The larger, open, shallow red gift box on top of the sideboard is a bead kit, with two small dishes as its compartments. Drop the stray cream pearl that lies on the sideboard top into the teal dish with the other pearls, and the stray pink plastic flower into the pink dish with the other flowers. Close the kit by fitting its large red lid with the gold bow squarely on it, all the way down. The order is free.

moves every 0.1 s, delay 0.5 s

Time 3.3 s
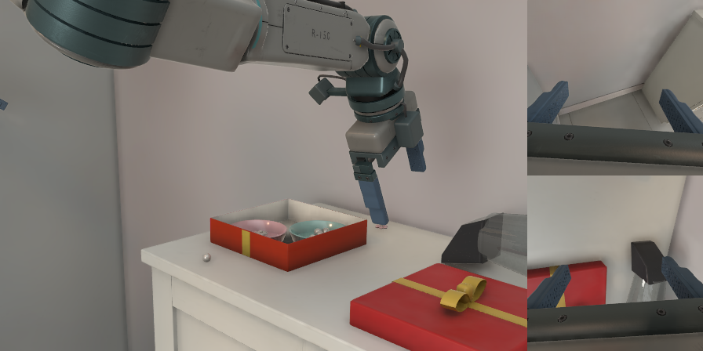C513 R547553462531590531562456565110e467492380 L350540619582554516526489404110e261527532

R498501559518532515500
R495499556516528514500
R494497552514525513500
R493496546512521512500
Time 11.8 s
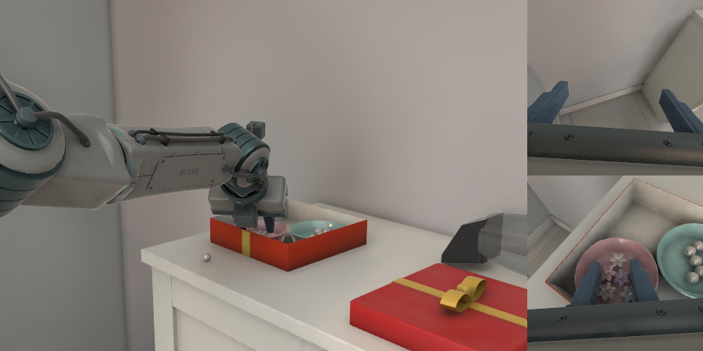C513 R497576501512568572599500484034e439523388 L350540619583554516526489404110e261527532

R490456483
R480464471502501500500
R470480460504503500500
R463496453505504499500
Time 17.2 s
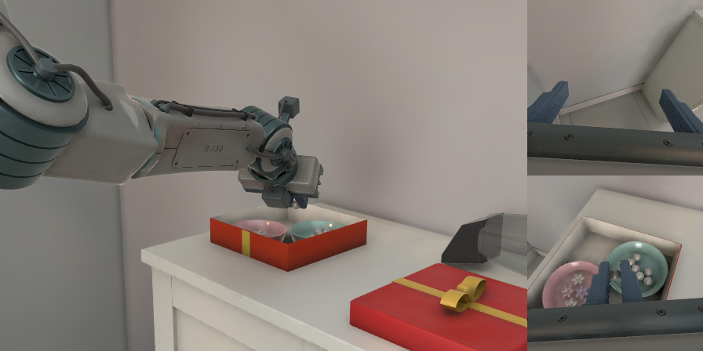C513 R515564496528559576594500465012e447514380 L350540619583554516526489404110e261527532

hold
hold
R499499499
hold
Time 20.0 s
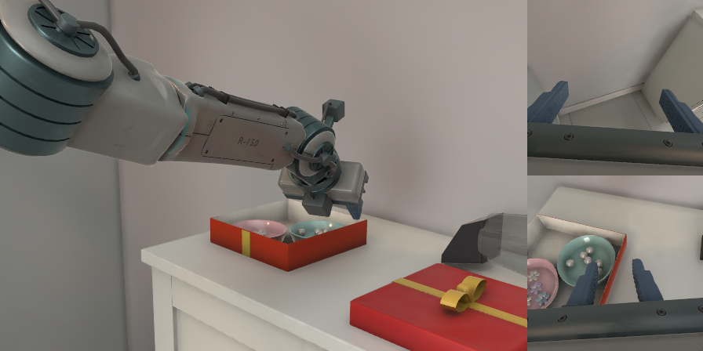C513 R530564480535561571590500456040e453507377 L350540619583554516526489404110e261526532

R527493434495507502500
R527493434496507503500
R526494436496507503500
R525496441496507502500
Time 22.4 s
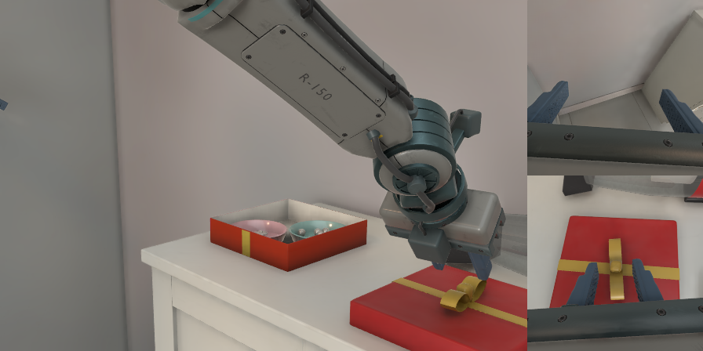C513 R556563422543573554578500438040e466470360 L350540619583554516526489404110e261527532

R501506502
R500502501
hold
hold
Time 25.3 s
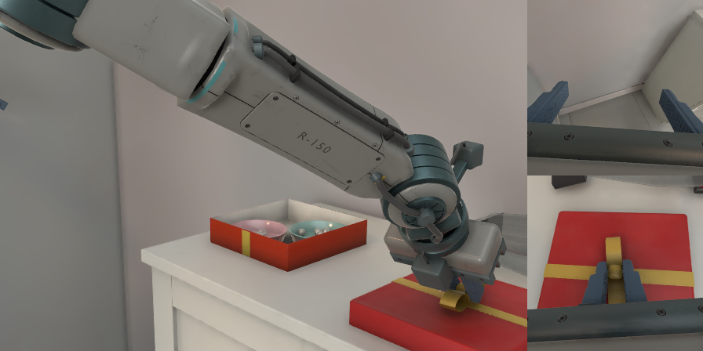C513 R558572425543573553577500436018e462486366 L350540619583554516526489404110e261526532

R499487499
R498474500
R495460503
R491452507
R484459513500495500500
R479472518500487500500
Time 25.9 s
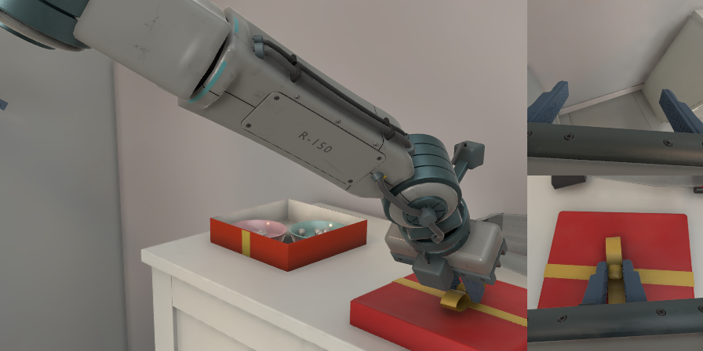C513 R558572425543573553577500436017e462486366 L350540619583554516526489404110e261527532

R473486524500481500500
R469492528501478500500
R465495531501477500500
R462496533500476500500
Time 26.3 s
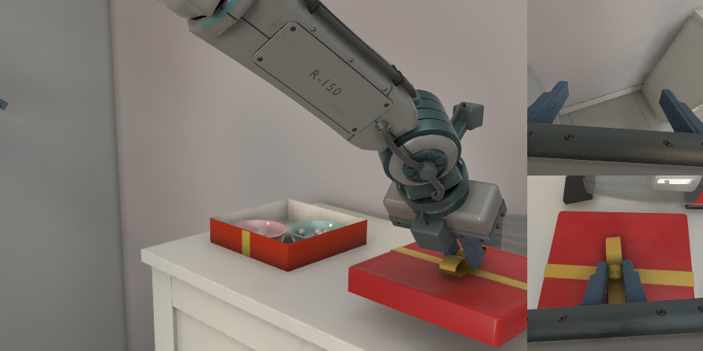C513 R557560426543573553577500436017e466472361 L350540619583554516526489404110e261526532

R461497533500476500500
R461497534500476500500
R463498534500476500500
R465498536500476500500
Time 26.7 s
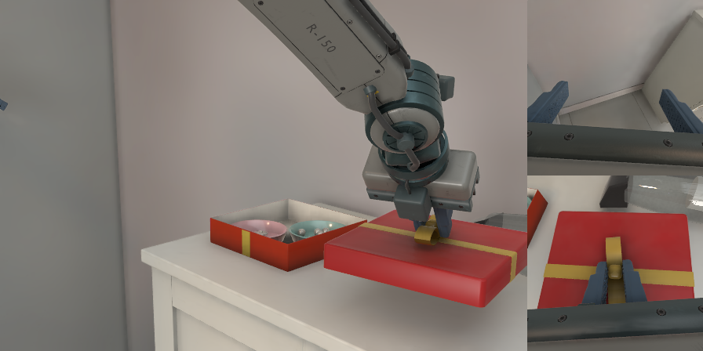C513 R548555435532573560589500453017e471459362 L350541619582554516526489404110e261527532

R467499536500477500500
R469498537500477500500
R471498538500477500500
R473498539500476500500
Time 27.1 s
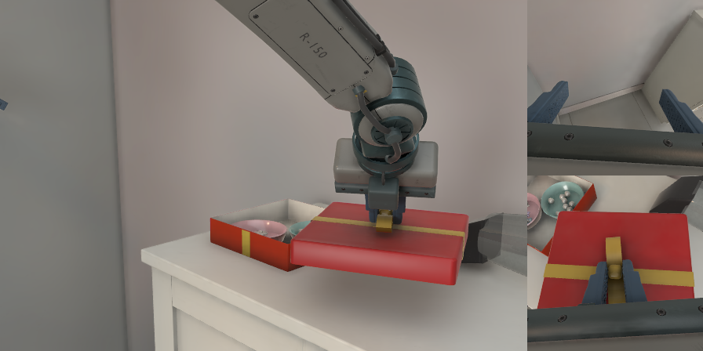C513 R536555446514573567598500480017e470463362 L350540619583554516526489404110e261526532

R476498540501476500500
R478498541501476500500
R480498542500476500500
R481498542500477500500
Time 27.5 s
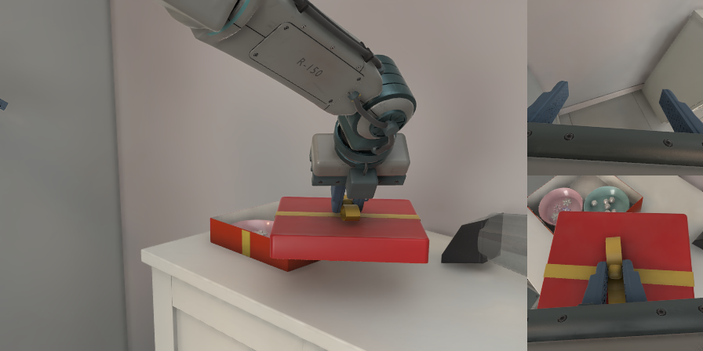C513 R525555459495573568600500507017e467476365 L350540619582554516526489404110e261527532

R483498543500477500500
R483498543500477500500
R485498541500477500500
R486498537500477500500
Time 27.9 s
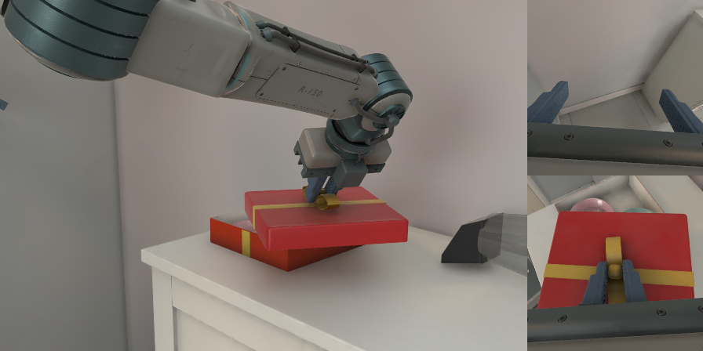C513 R518555472477573564594500534017e465492376 L350540619582554516526489404110e261527532

R488499530500480500500
R489500524500484500500
R492504518500490500500
R494509513
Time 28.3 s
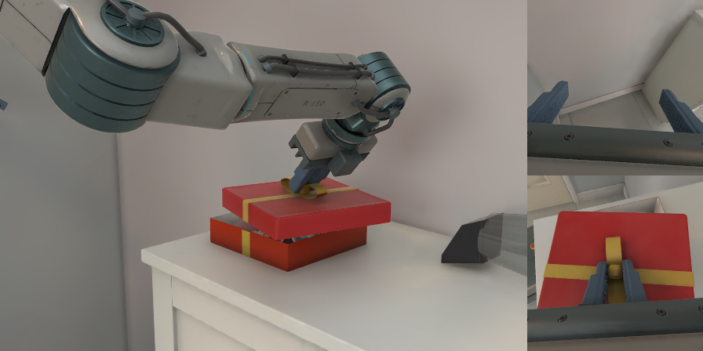C513 R513555487460573556581500558017e465505396 L350540619582554516527489404110e261527532

R496510508500498500500
hold
hold
hold
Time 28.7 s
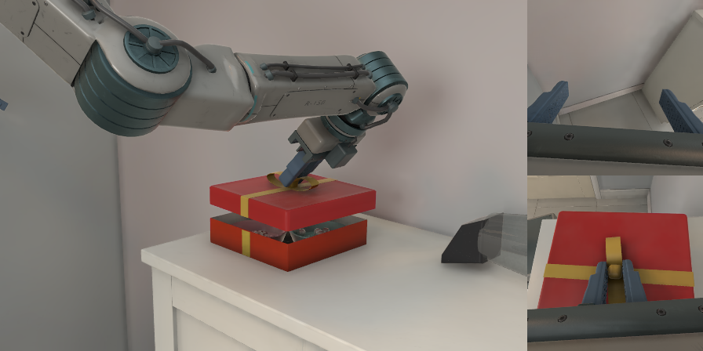C513 R509556497448573545566500575017e465509416 L350541619583554516526489404110e261527532

hold
hold
hold
R500499499
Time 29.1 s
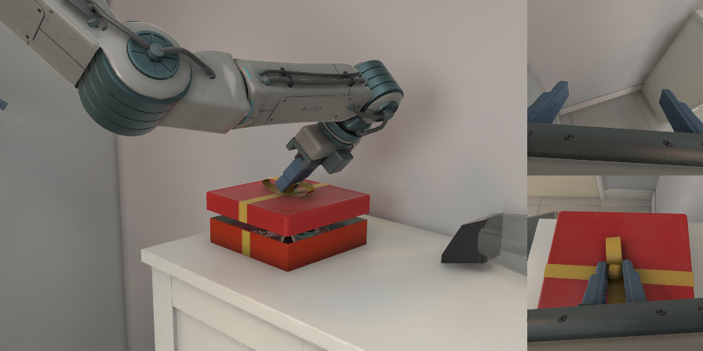C513 R508559500447573544564501577017e464510422 L350540619583554516526489404110e261526532

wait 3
R499502499500500499500
R499506498
R499509498
R499509499
R499509500
R499510500
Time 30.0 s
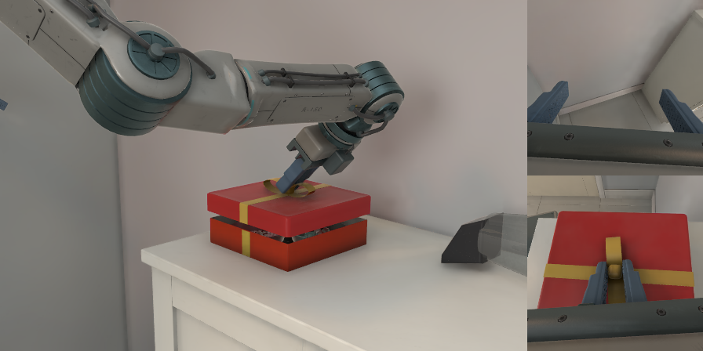C513 R508559500447573544564500577017e464510423 L350540619583554516526489404110e261527532

R499512500
R499513499
R499513499
R499510499
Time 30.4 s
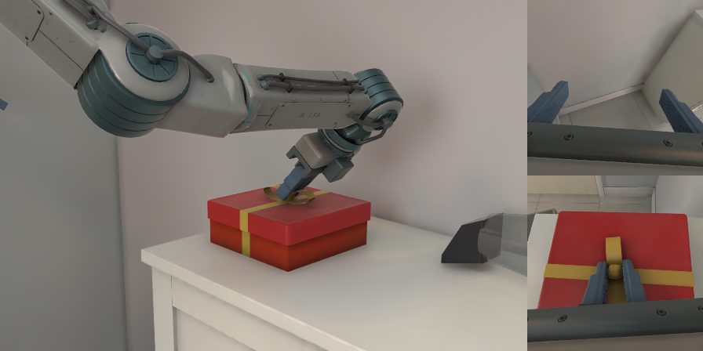C513 R508562500448573544564500577017e464511423 L350540619583554516526489404110e261527532

R499506499
hold
hold
hold
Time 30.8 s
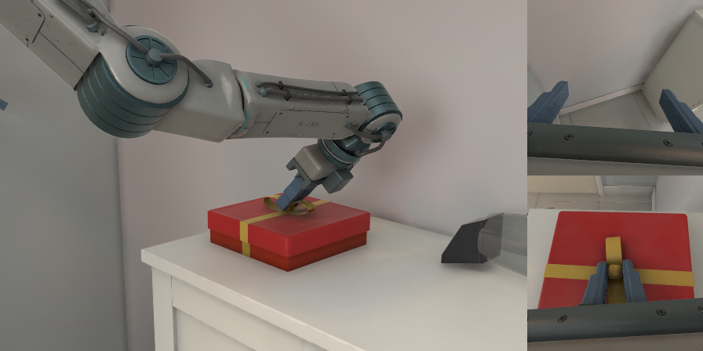C513 R508567500448573544564500577017e463511425 L350540619583554516526489404110e261527532

R499500499
R499499499499500500522
hold
hold
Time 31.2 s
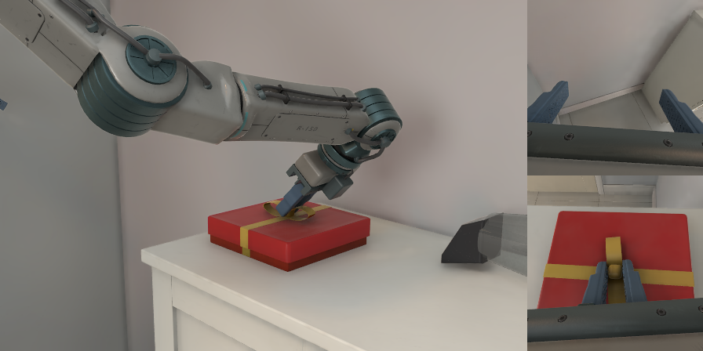C513 R508568500448573544564500577017e463511426 L350540619583554516526489404110e261526532

hold
hold
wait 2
R499498500
hold
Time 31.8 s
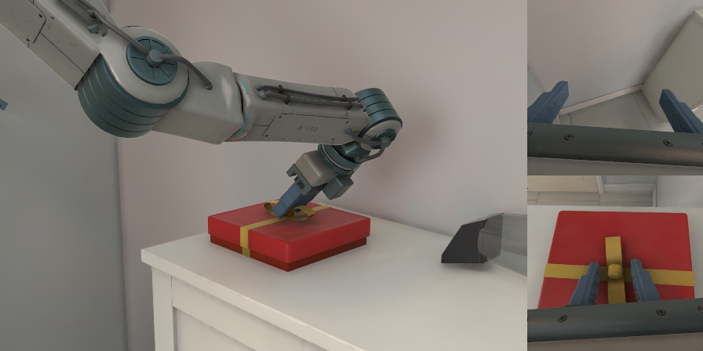C513 R508569500447573543564501577039e463511426 L350541619583554516526489404110e261527532

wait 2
R501489497
R504478495501500499540
R509464491500500499540
R513454488500500500540
R518447484500500500540
R520445482501500500540
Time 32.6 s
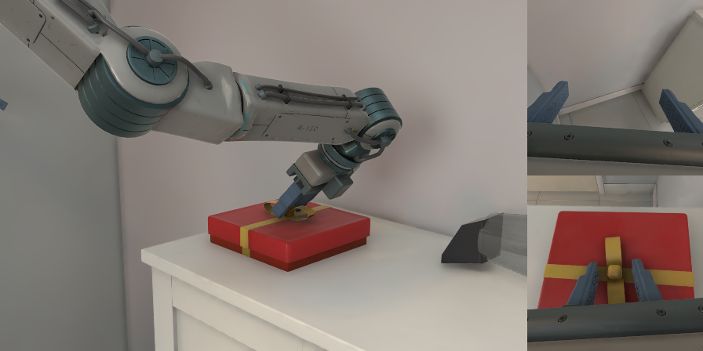C513 R508569500447573543564501577039e463511426 L350540619583554516526489404110e261526532

R521448481500500500540
R520453482500500500530
R516462485
R512471489
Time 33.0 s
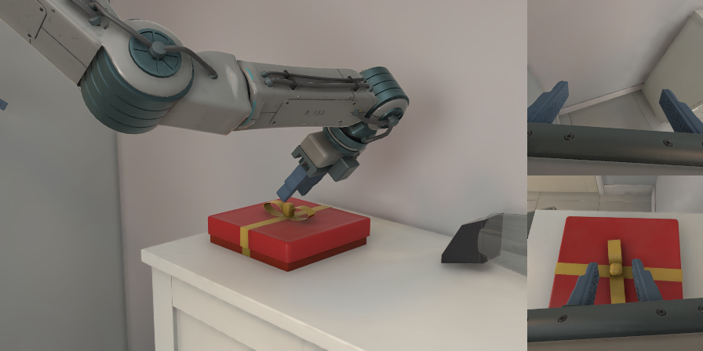C513 R511559498448574543564500577043e465509422 L350540619583554516526489404110e261526532

R506483494
hold
R499497499
hold
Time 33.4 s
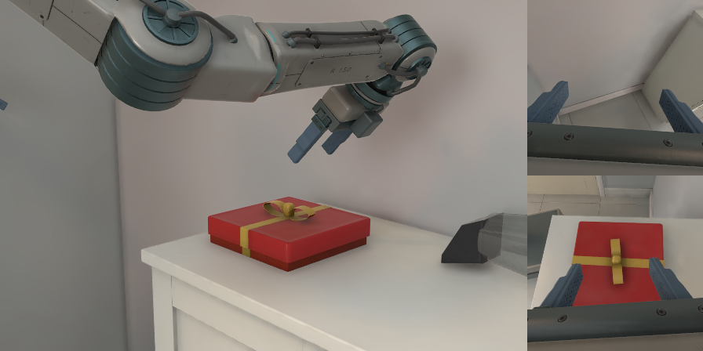C513 R518542492448574543564500577079e471502417 L350540619583554516526489404110e261526532

hold
hold
hold
hold
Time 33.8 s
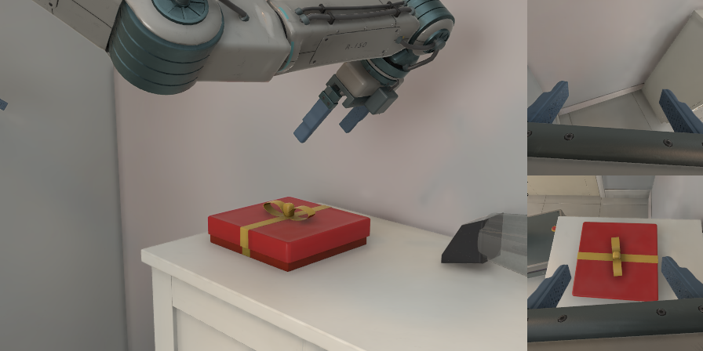C513 R521535489448574543564500577109e474498416 L350540619583554516526489404110e261527532

hold
hold
hold
hold
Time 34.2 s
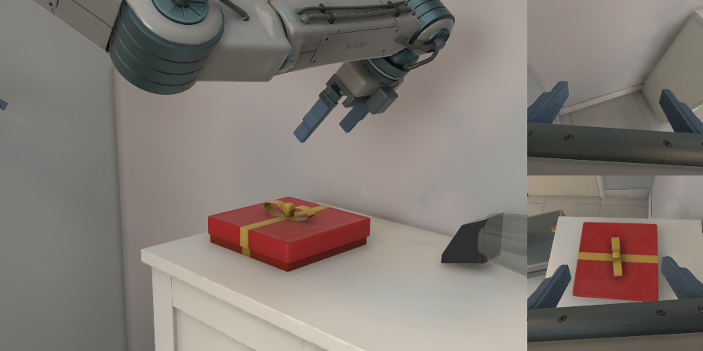C513 R521535489448574543564500577109e474498416 L350540619583554516526489404110e261527532

hold
hold
hold
hold
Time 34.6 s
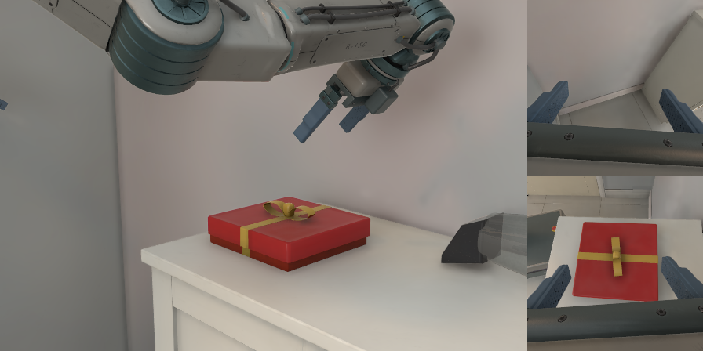C513 R521535489448574543564500577109e474498416 L350540619583554516526489404110e261527532

done
